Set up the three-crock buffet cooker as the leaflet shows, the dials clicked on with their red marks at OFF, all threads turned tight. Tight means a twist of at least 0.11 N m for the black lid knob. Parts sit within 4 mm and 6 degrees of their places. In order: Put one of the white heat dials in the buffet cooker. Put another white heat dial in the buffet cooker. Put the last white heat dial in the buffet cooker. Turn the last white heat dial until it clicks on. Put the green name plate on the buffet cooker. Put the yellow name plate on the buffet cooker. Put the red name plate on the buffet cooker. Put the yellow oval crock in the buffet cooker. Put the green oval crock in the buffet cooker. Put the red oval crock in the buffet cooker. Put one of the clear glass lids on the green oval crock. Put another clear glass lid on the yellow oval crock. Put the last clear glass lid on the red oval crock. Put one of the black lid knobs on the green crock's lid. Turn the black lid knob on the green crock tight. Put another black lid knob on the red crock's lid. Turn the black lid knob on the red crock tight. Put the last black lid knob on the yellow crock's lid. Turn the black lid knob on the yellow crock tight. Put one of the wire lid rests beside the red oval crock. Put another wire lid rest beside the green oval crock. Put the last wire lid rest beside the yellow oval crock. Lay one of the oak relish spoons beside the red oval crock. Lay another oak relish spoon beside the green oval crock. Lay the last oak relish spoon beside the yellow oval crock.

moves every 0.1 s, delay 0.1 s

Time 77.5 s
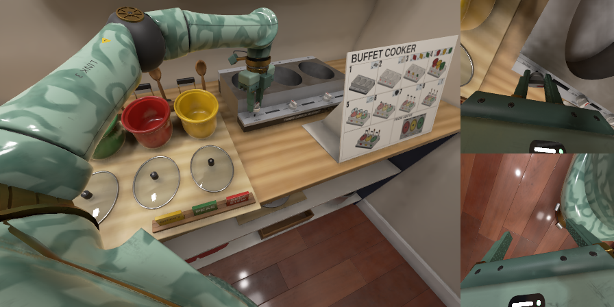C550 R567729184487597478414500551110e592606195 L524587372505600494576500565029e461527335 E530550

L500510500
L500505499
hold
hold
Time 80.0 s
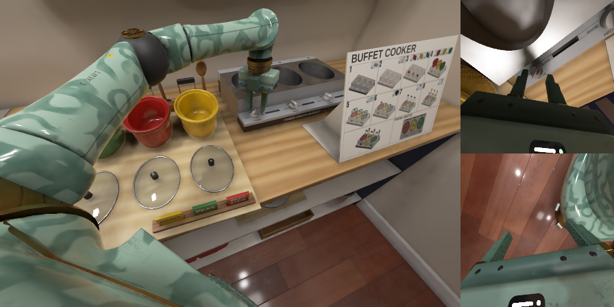C550 R567729184487597478414500551110e592606195 L525586370505600494579492439037e461533336 E530550

L500499499
L500499499500500500500
hold
hold
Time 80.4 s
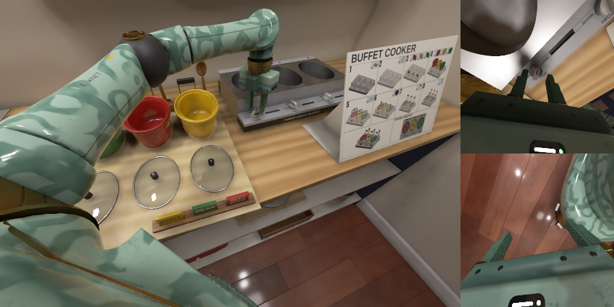C550 R567729184487597478414500551110e592606195 L525586370505600494577492437037e461533336 E530550

L499506500503500502487
L498511501505500504500
L498508501504500504500
hold
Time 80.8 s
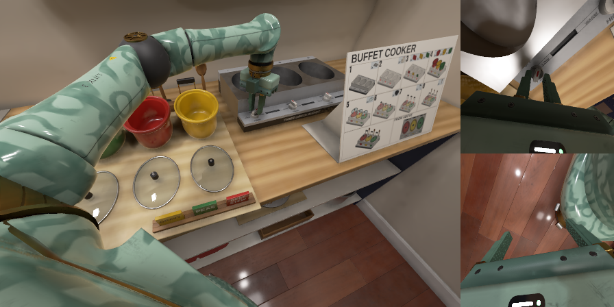C550 R567729184487597478414500551110e592606195 L525589371502600498577498437024e461534336 E530550

hold
hold
hold
L500500500500500500476
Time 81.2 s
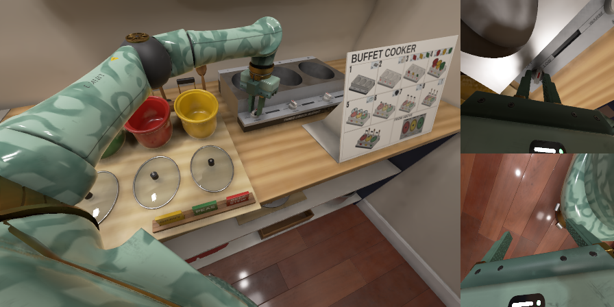C550 R567729184487597478414500551110e592606195 L525589371501600499577499436024e461534336 E530550

hold
hold
hold
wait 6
L499500500500481500500
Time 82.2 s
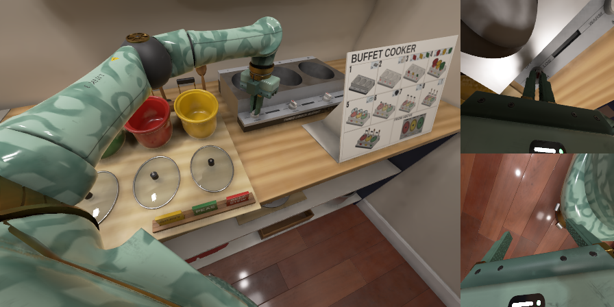C550 R567729184487597478414500551110e592606195 L525589371501600499577499437009e461534336 E530550

L499500500500462500500
L499500500500455500500
L500500500501454500500
L500500500501454500500
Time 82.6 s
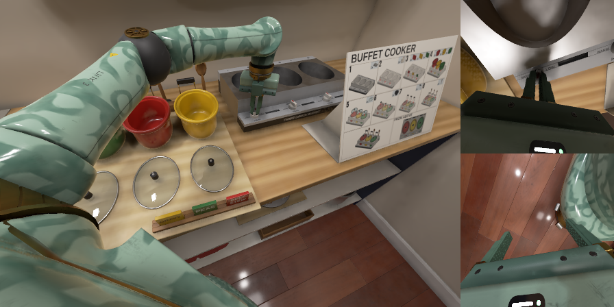C550 R567729184487597478414500551110e592606195 L525589371501600499600499494009e462531335 E530550

L499500500500458499500
L499500500500474499500
L499500500500490500500
hold
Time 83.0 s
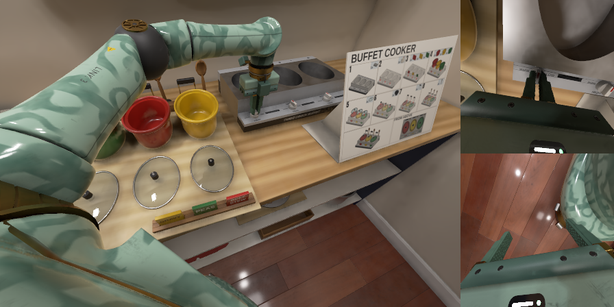C550 R567729184487597478414500551110e592606195 L525589371501600499594499533009e461529335 E530550

hold
L500502500
L500504500
L499508500
L499511500
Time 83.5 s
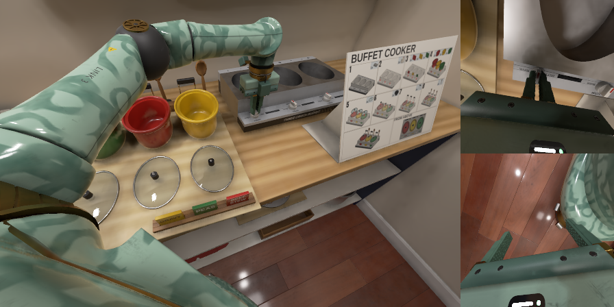C550 R567729184487597478414500551110e592606196 L525589371501600499594499533009e462530335 E530550

L499512500
L499510500
L499508500
L499504500
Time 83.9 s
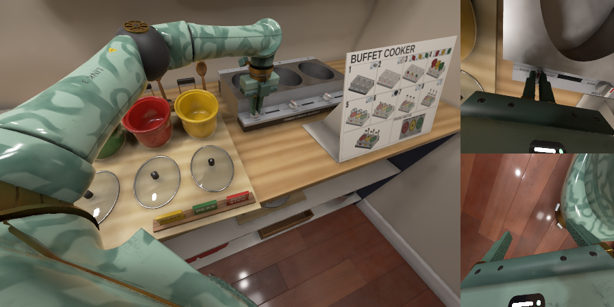C550 R567729184487597478414500551110e592606196 L525589371502600499594499534009e462530336 E530550

L499500500
L499497500
hold
L499496500
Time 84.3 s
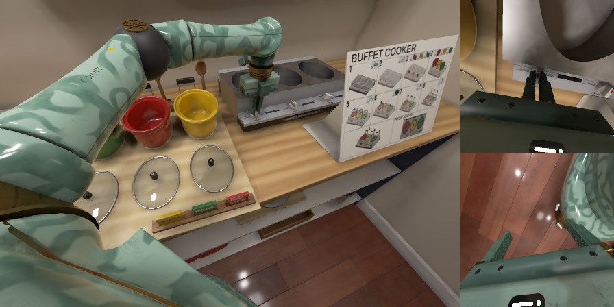C550 R567729184487597478414500551110e592606195 L525589370501600499594499534009e461529335 E530550

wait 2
L499496500501500500540
L499496500501500500540
L499497499500500500540
L500500499500500500521
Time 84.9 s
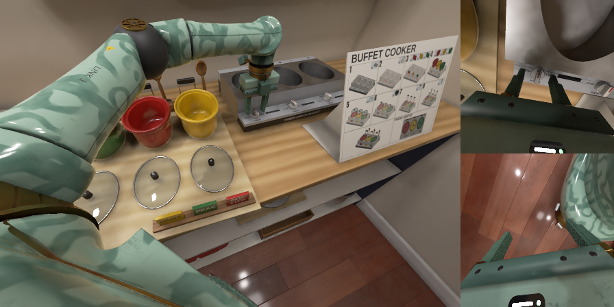C550 R567729184487597478414500551110e592606195 L525588371501600499594499534061e461529335 E530550

hold
L500500500
L499494498e501493500
L499484494499501500500
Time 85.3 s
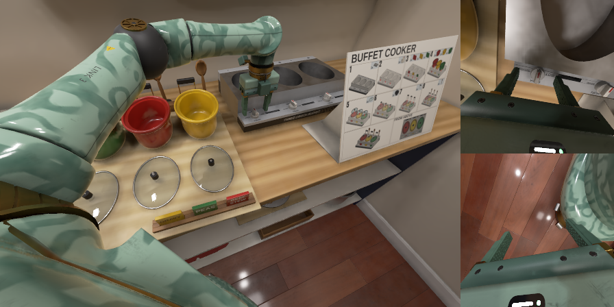C550 R567729184487597478414500551110e592606195 L525588370501600499594499534070e461528335 E530550

L497483481496501499500
L494492462493502498500
L491502451491502497500
L490507447489502497500
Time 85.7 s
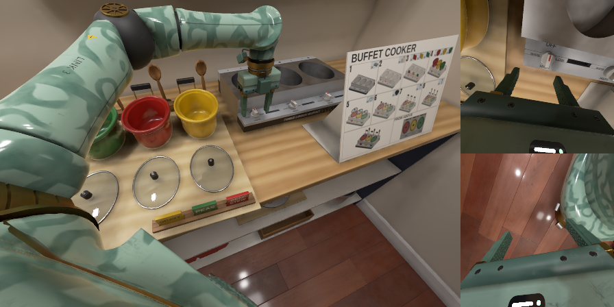C550 R567729184487597478414500551110e593606195 L522584356504600491595499531070e453524335 E530550

L492510454490502498500
L494514466493502498500
L496514479495501499500
L498507491
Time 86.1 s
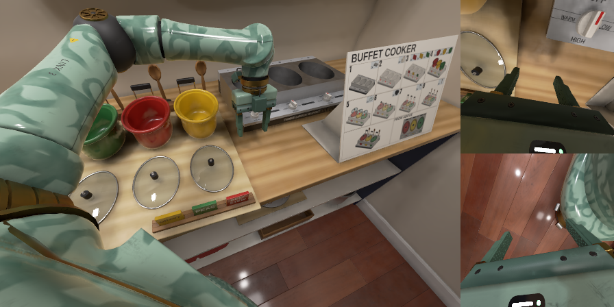C550 R567729184487597478414500551110e593606195 L519589342506598481596500529070e446527336 E530550

hold
hold
hold
R500499500 L500498500
R500495501e499495499 L500494499e499494498
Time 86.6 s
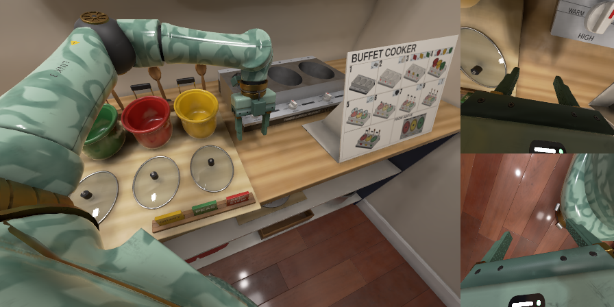C550 R567729184487597478414500551110e593606195 L519589341506598480596500529070e446527336 E530550

R501489501e498488498 L500488499501500499500e499488496
R501483500e497482498 L499482499e500483494
R500479500e498479497 L499478499e501480494
R499475500501500500500e502475496 L499474499e501478493
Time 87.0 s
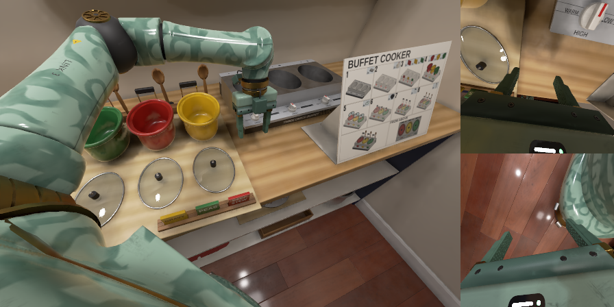C550 R570729187487597478414500551110e594605197 L521588344507598481596499529070e448527337 E530550

R500474500e503475496 L500473499e501478493
R500476500e500476498 L500476500e502479494
R500479500e497479499 L499480500e502480494
R499479500e497479499 L499480500e502480494
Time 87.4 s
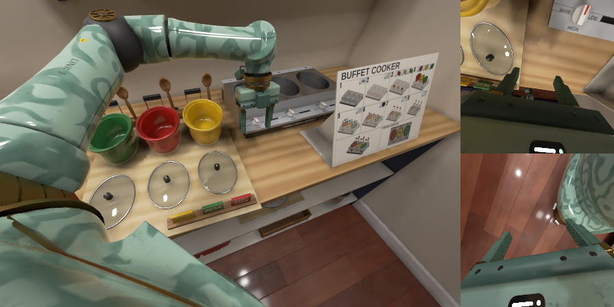C550 R571728191487597479414500551110e596604199 L523587347506598481596499529070e450527337 E530550

R500480500e496479499 L500479500e502481494
R500479500e496479499 L500479500e502481495
R499478499e497478499 L500479499e502480495
R499478499e497478499 L500478499e502480495
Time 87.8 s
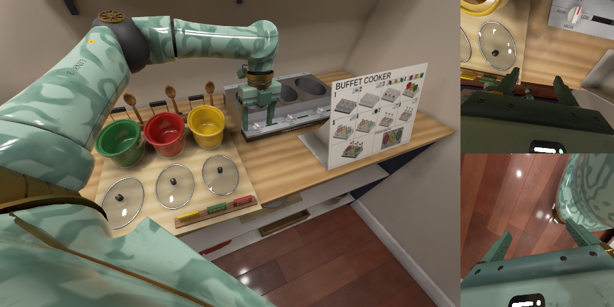C550 R573728194487597479414500551110e597604202 L525588350507598481596499529070e453527338 E530550

R499479500e497479500 L499479500e502480495
R500479500e497479500 L499480500e502481495
R500478500e498478499 L500479500e502481495
R500479499e497479499 L500479500e503481495
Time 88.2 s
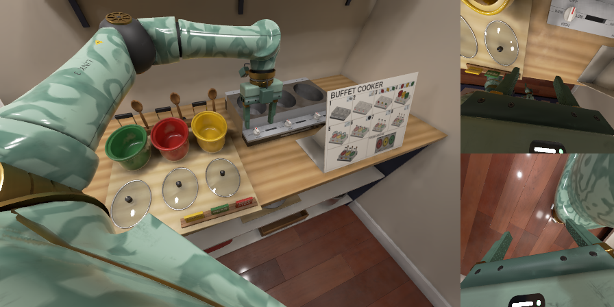C550 R575728197487597479414500551110e597604204 L526588353506598481596499529070e455528339 E530550

R500480499e496480499 L500480499e503482496
R500479499e497479499 L500479500e503482496
R499477499499500500500e498478499 L500479500500500500500e503481496
R499480499e495480499 L499482500e503482496
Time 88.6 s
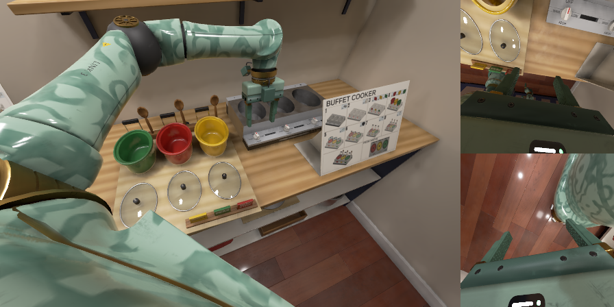C550 R576728198487597478414500551110e597604206 L528588356506598481596499529070e457529339 E530550

R499486500e489485500 L499487500e502486497
R499492500e491490500 L500492500500500500500
R500496499
hold
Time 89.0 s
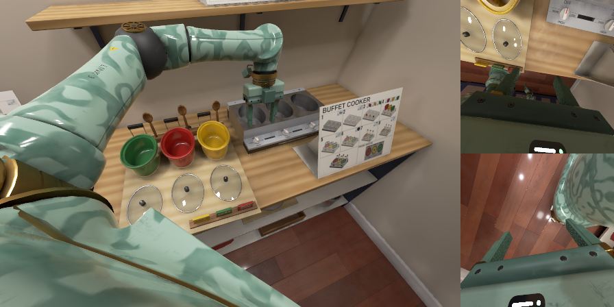C550 R576730200487597478414500551110e595606207 L529591357506598480596500529070e459531340 E530550

hold
hold
hold
L495506491
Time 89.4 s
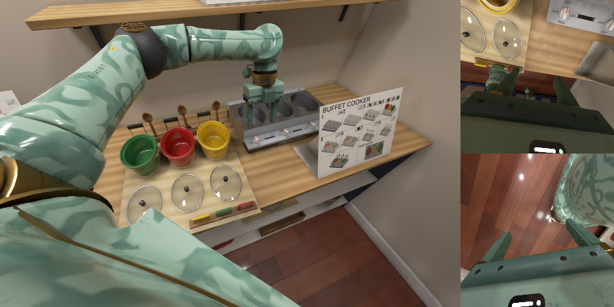C550 R577730200487597478414500551110e595605207 L529590357506598480596500529070e459531340 E530550

R500500500 L489515481
L483522472
L479527466
L477530462
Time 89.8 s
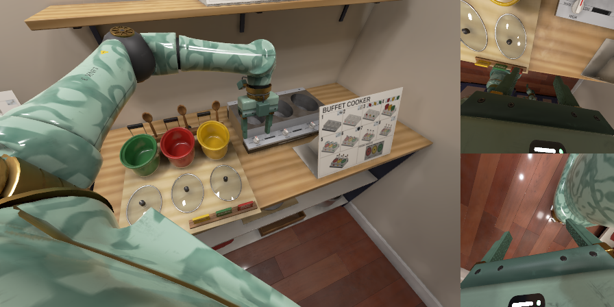C550 R577730200487597478414500551110e595605207 L522599346506598481596500529070e449534340 E530550

L477532461
L477531461
L476532460
L477531459499501500500
